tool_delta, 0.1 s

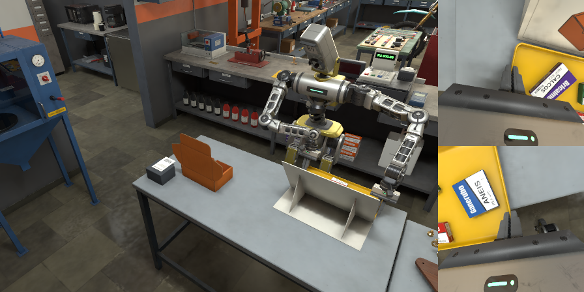R 459 1061 1324, -19 95 -24, -78 0 62, 3. L 725 1062 988, -19 95 -24, -78 0 62, 3. Base. Camera 1883, -2 56 83, 100 3 0

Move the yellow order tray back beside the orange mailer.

R502500494500500500497 L502500494500500500498 B500500500
